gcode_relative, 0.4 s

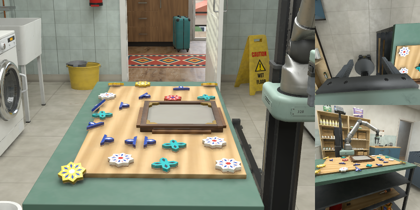R 579 -91 212, 0 0 -100, 4 -100 0, 86. Camera 1588 -478 529, -95 -3 -31, -3 100 -1

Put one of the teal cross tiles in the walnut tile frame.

G91 G1 X-7.9 Y-85.3 Z-32.7 A0.1 B0.1 C1.4 S86.0
